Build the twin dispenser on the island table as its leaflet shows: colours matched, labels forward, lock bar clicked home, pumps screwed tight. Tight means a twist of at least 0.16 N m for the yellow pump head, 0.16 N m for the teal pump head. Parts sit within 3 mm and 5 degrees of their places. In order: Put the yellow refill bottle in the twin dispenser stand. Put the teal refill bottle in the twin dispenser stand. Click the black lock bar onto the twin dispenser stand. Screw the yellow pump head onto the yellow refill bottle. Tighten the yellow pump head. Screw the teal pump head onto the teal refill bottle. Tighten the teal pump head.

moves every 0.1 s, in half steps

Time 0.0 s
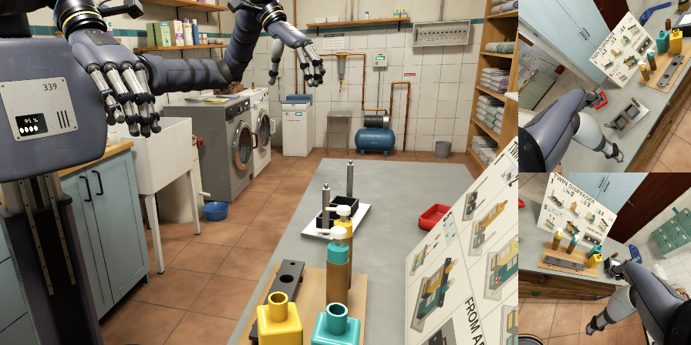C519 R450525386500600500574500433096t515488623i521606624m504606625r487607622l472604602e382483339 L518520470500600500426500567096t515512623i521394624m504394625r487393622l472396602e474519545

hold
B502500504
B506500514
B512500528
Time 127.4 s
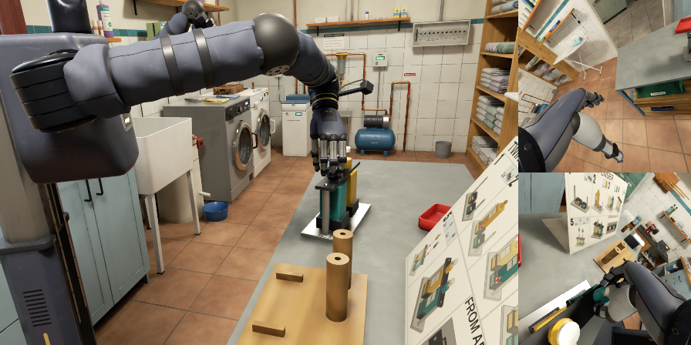C519 R539568447500600499498499400041t515518624i521574626m503574625r487570622l473572610e504500406 L475520573500600500402500480096t515512623i521394624m504394625r487393622l472396602e388519582

R500500500500494500500l500512499e498490500
R500500500500488500500
R500500500500454502500
R500500500500418502500
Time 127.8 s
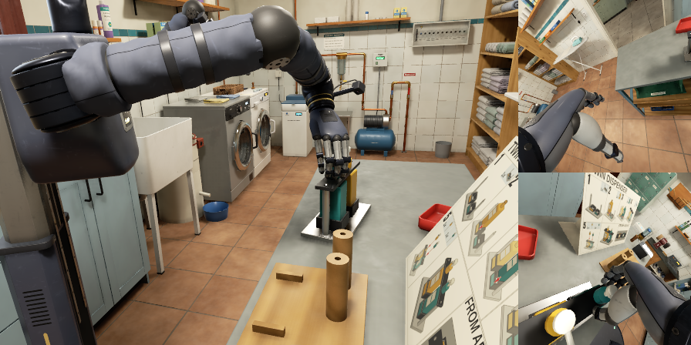C519 R540568447499600499524499403047t514515624i521578626m503577625r487579621l473581609e504498404 L475520573500600500402500480096t515512623i521394624m504394625r487393622l472396602e388519582

R500498500500400500500e499464445
R500498500500398500500
R499500502500398500500e493468430
R499500502500400502500
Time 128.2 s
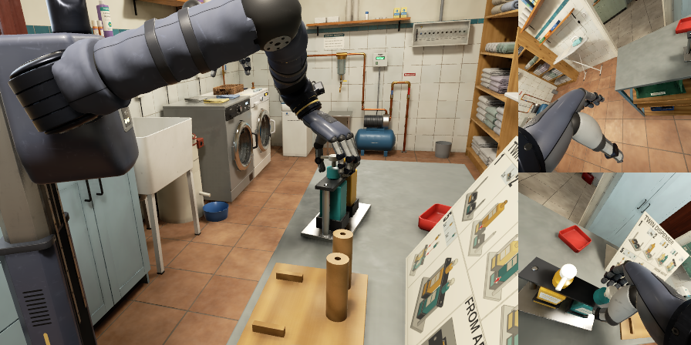C519 R540568447500600498586499448047t514515624i521578626m504577625r487579621l473581609e503490390 L475520572500600500402500480096t515512623i521394624m504394625r487393622l472396602e388519582

R498500500500400502500e490484414
R498500500502398501500
R498500499502398501500e482502410
R498500499500402500500
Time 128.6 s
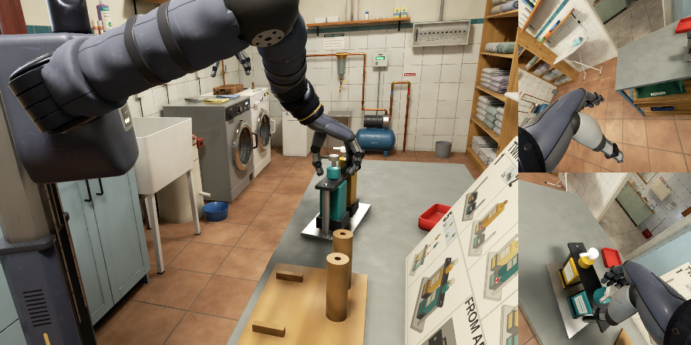C519 R539568448500600498597500523047t515515624i521578626m504578625r487579621l473581609e500489371 L475520572500600500402500480096t515512623i521394624m504394625r487393622l472396602e388519582

R498498500502410500500e482506434
R500500500502420501500e483496455
R501500498500428502500
R501500498500436502500
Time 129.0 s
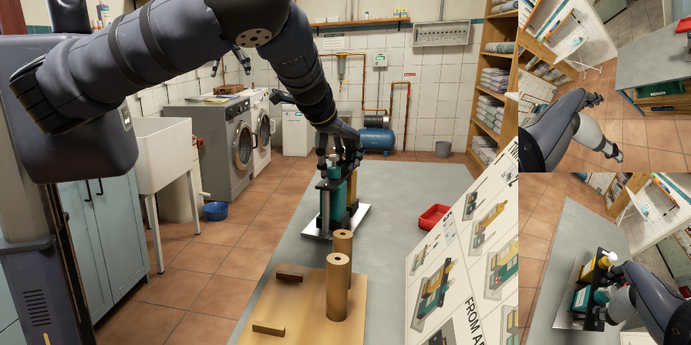C519 R538568448501600498567501574047t515515624i521578626m504578625r487579621l473581609e497489361 L475520573500600500402500480096t515512623i521394624m504394625r487393622l472396602e388519582

R502498500502440501500
R502500500502442500500e505552476
R501500498500440500500
R501502496500436500500
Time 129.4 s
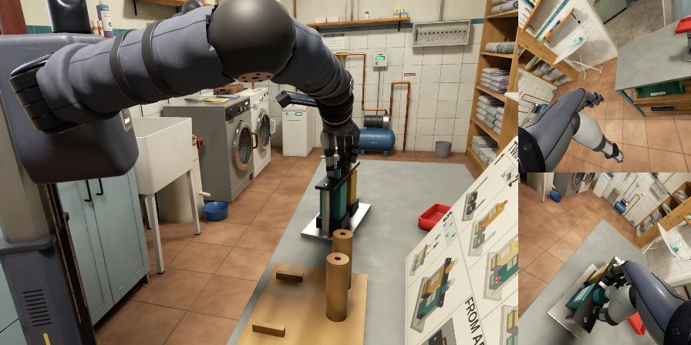C519 R538568447501600499528501596047t515515624i521578626m504578625r487579621l473581609e498498356 L475520572500600500402500480096t515512623i521394624m504394625r487393622l472396602e388519582

R501500498500434500500
R500500498500424500500
R500500500500410500500e525542552
R500502498498402500500
